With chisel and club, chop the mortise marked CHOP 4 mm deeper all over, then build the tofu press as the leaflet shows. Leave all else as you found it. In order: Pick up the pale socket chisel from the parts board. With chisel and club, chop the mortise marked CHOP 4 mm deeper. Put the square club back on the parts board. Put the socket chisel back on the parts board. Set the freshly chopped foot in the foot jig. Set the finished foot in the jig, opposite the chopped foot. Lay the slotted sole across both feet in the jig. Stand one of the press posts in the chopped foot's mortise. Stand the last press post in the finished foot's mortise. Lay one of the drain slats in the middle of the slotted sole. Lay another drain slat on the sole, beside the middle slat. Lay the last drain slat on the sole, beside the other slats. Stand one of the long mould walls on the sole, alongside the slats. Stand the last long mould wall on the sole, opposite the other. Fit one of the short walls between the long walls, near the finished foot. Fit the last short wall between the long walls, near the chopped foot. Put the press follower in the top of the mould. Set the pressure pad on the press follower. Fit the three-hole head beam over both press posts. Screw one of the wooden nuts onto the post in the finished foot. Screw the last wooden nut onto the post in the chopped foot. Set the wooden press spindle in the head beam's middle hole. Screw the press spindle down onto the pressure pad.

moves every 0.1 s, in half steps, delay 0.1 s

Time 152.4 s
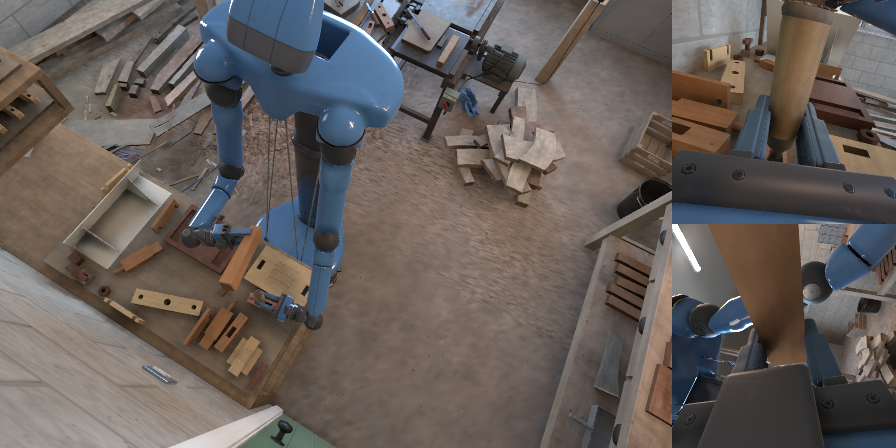C566 R444828375598480497518594470039e415842452 L444878332407501537537500593029e510833376

hold
R502466474524500490500
R504432450552500482500
R504418442560498480500
R504420444560498478500
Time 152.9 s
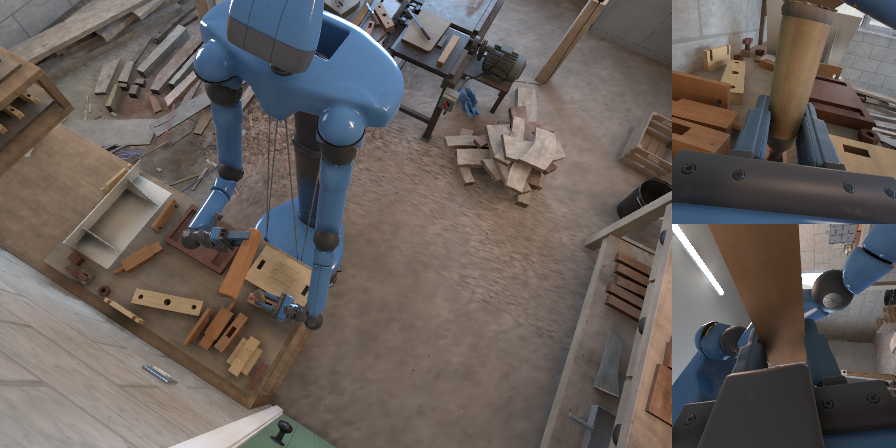C566 R445819368596474491526597495039e415841449 L444878332407501537537500593029e510833376

R504424442560500476500
R502434442562500478500 L500502502500500500500
R502444442562498478500
R502454442560498478500
R504466442560500478500
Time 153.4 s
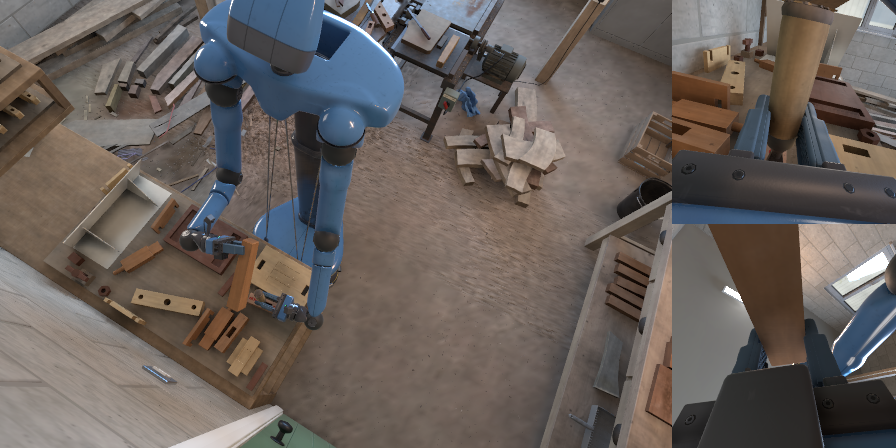C566 R446801352590466474543574551039e414839443 L444878332407500537537500593029e510833376

R504478442562500478500
R502488442562500478500
R502494442560500480500
R504498442562500478500
R504502446558500480500
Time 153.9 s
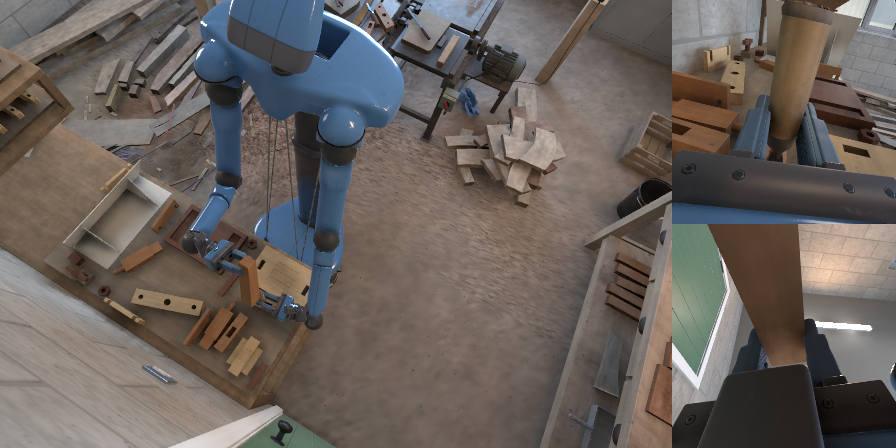C566 R447797335584472453553517583039e415837437 L444878332407500537537500593029e510833376

R502520466534500488500
R502536490510500496500
R500528500
R500508502502500498500
hold
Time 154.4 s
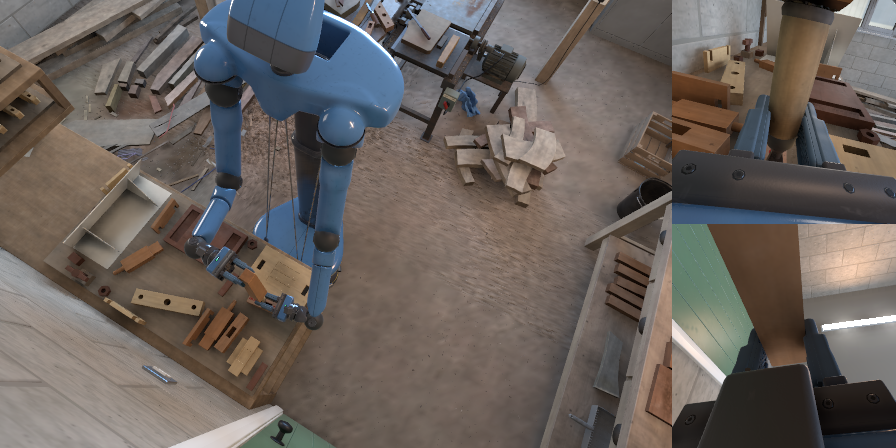C566 R447803330582475449553501585039e415836436 L444878332407500537537500593029e510833376

hold
R500498500
hold
R500496502
R500496504
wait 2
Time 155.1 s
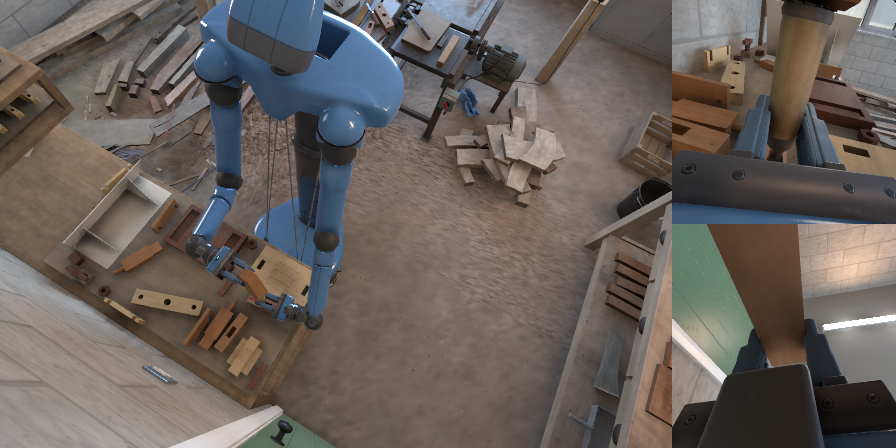C566 R447803331582475449553500585039e415837437 L444878332407500537537500593029e510833376

hold
R500516498502500502507
R502534498504500506500
R504550498506500508500
R504568496508500512500
R502566496508500510507
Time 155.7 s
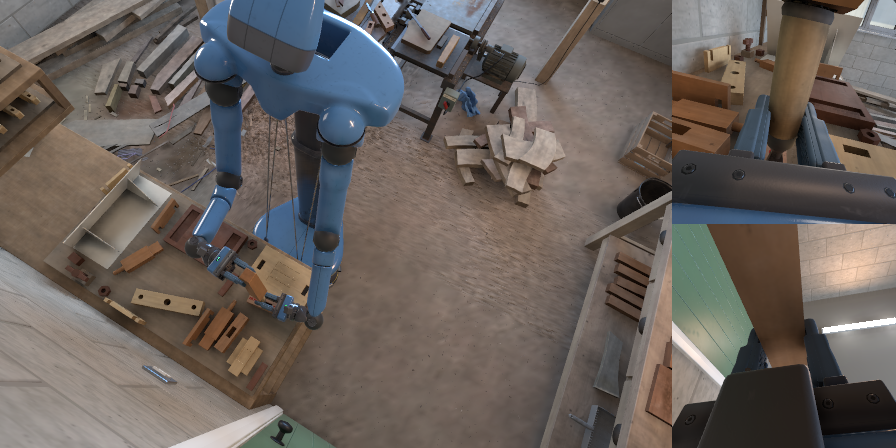C566 R448806331583479448553500585040e415837437 L444878332407501537537500593029e510833375

R502560494508502512500 L500502500500502500500
R504560496508500510500
R504560494508502512507
R502562494508502510500
R502558496508500510500
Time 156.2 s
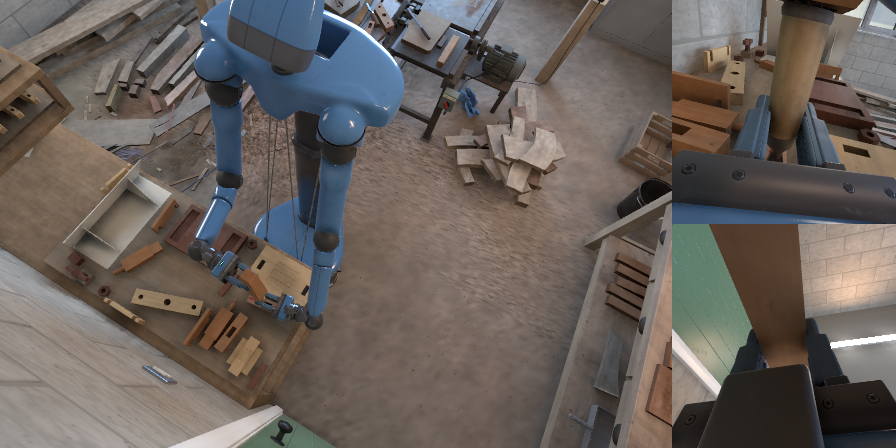C566 R449819330584487448553501585041e416837438 L444878332407500537537500593029e510833375

R502542498506500508507
hold
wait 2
R500510498502500502490
R500506500
R498486500
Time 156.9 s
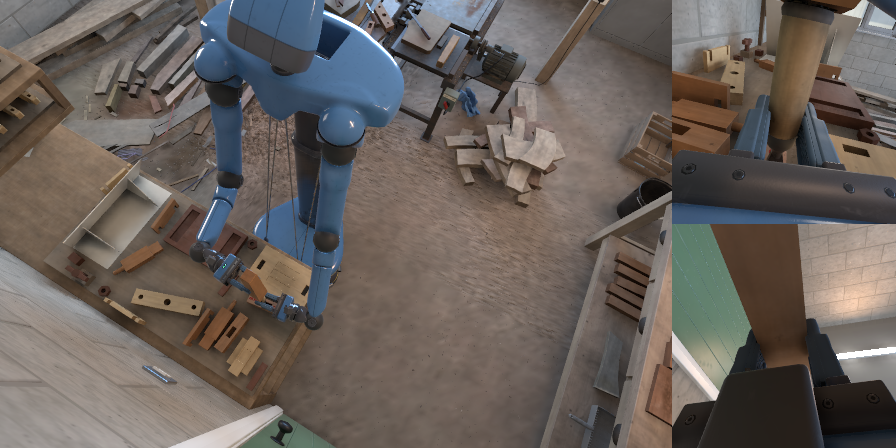C566 R449826330585493447553500585042e416837438 L444878332407500537537500593029e510833375

R498464502498500502500
R500450510478500504500
R502456520458498508500
R504464526446496512500
R504466528442496514500
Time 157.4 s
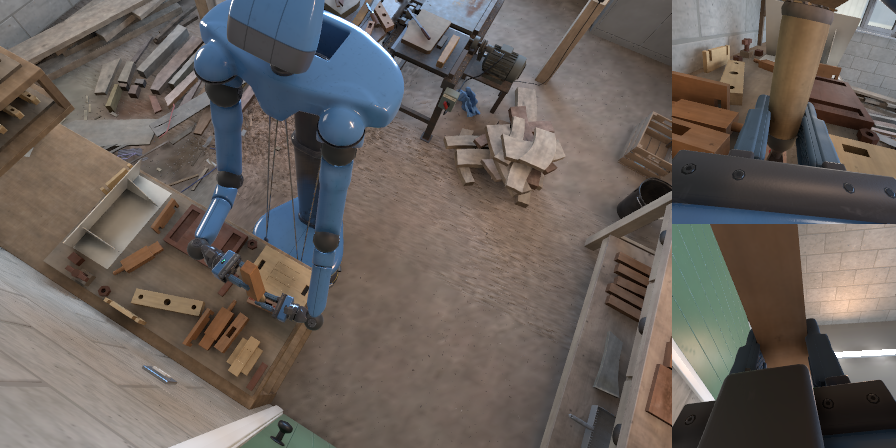C566 R449817333586487450552521583042e416838439 L444878332407500537537500593029e510833375

R504472530440496514500
R502476530440496514500
R504482530442498516500
R504490530442498516500
R504500532440496514500
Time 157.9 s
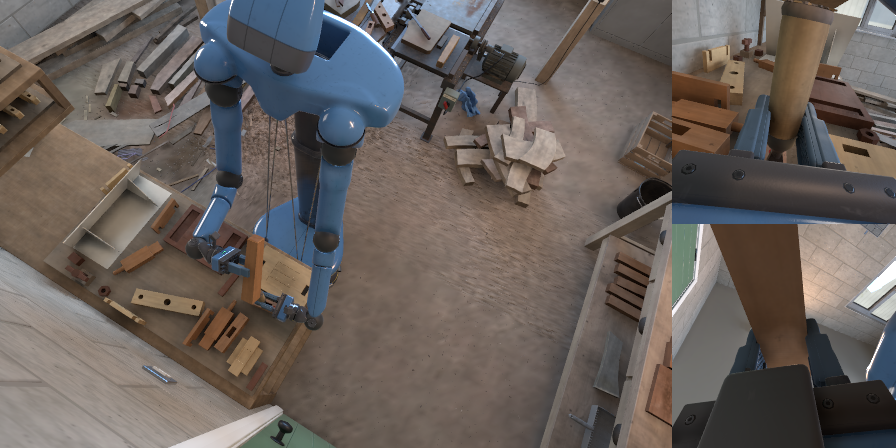C566 R450811340589476462544565562042e415838439 L444878332407500537537500593029e510833375

R504510532440496514500
R504520530440496516500
R504528530442496516500
R504532530442496514500
R504536530440496514500
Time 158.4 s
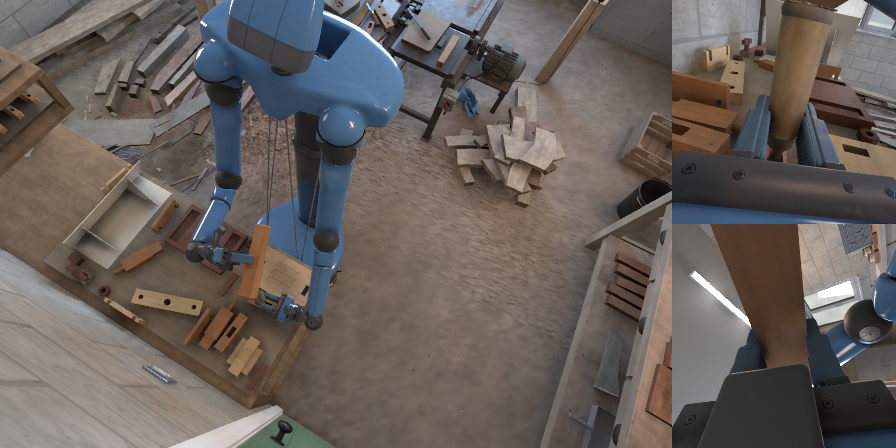C566 R451815349594473481530594517042e415837437 L444878332407500537537500593029e510833375

R504538532440496516500
R504536530446498514500
R502522518466498508500
hold
R500500500
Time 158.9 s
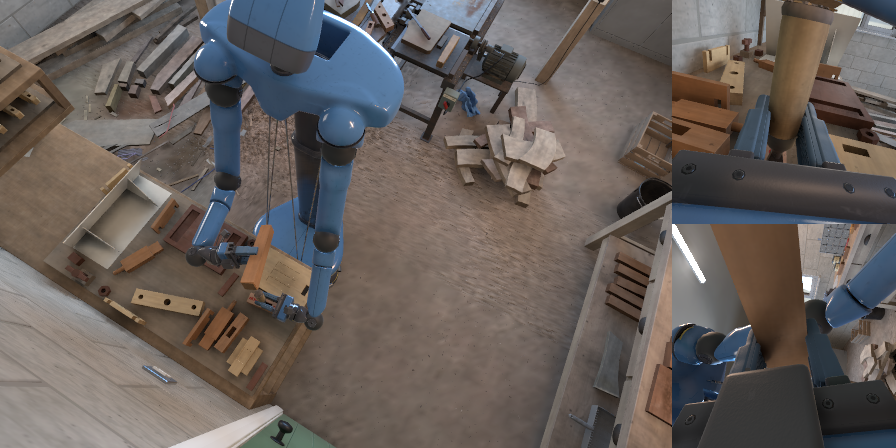C566 R452824356598479496519594471042e414836436 L444878332407500537537500593029e510833375

hold
L500498500
L500484500
L500466500
L502454502
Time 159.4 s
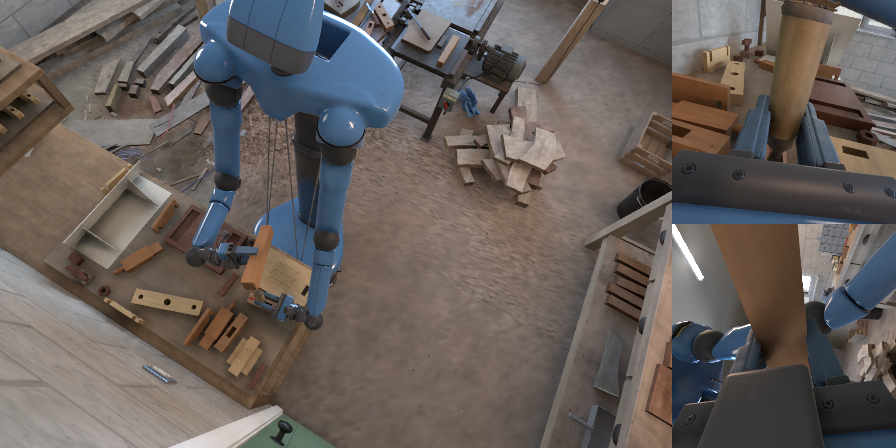C566 R452824356598479496519594470042e414836436 L444875331407501537537500593029e510835379

L506450502500500502500
L512448498
L514450496
L508468496
hold
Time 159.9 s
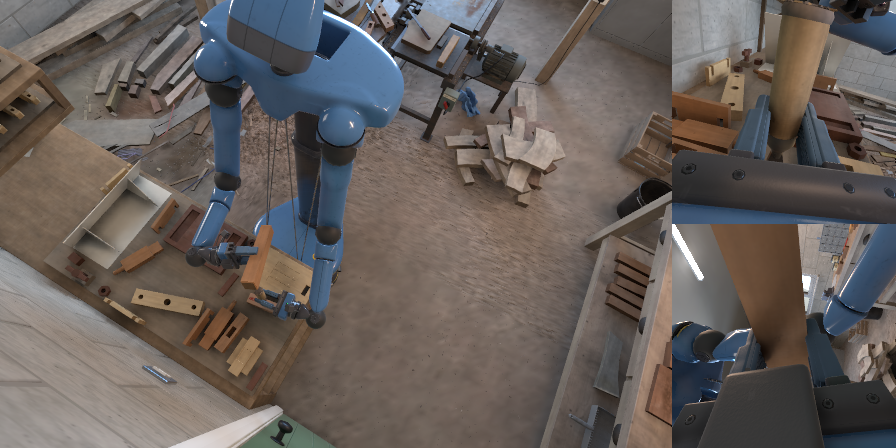C566 R452824356598479496519594470042e414836436 L447863331407501537537500593029e512838384

hold
hold
hold
R468470508498514506500 L502498502
R436446516496528512500
R426444521500534514500
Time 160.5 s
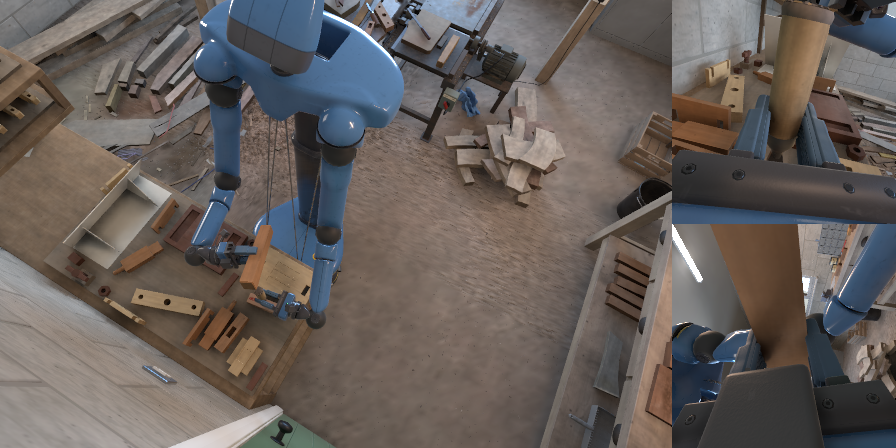C566 R449822356598481492516594470042e413837438 L447863331407500537537500593029e512838384

R434458524506532512500
R444478514514528510500
R452496502520526508500
R458512494524526506500
R460522490526524504500
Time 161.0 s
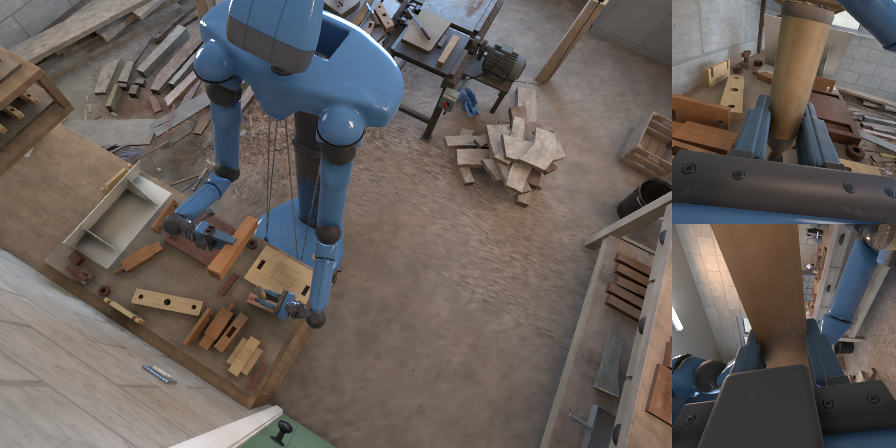C566 R430814360592497460494598480042e411842451 L447863331407500537537500593029e512838384

R460526490526524502500
R460530490528524502500
R460532492528522502500
R460534490528522500500
R460538490528524500500
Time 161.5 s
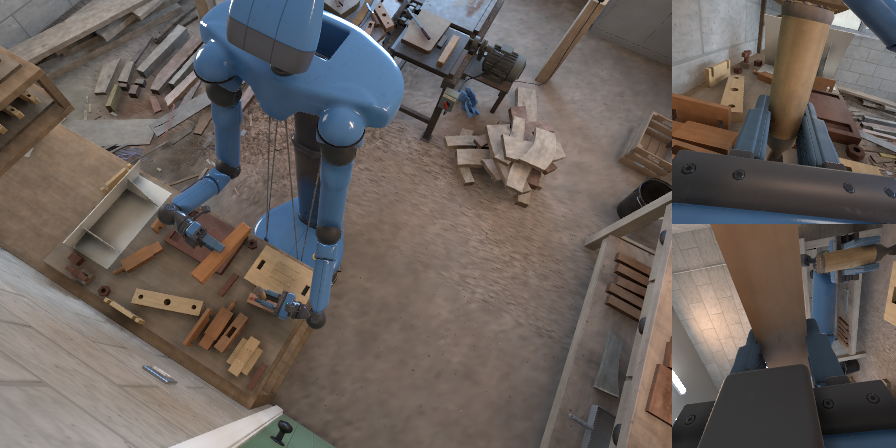C566 R420822357582511444490599506042e411842454 L447863331407500537537500593029e512838384

R460540492528524500500
R458540494526524498500
R456538494526524498500
R456540496526524498500
R454542498526526498500
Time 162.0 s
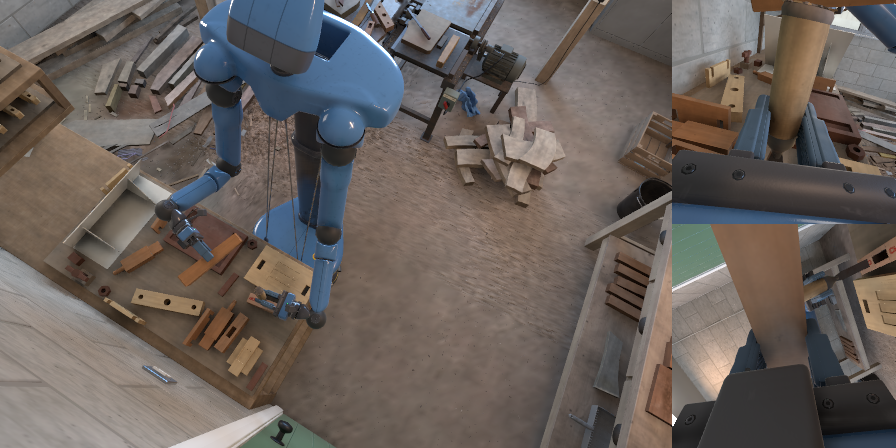C566 R407834354566529431497593536042e412843457 L447863331407500537537500593029e512838384

R454544500526526496500
R454544502526526496500
R454544504526526496500
R454544506526526496500
R454546508524526498500
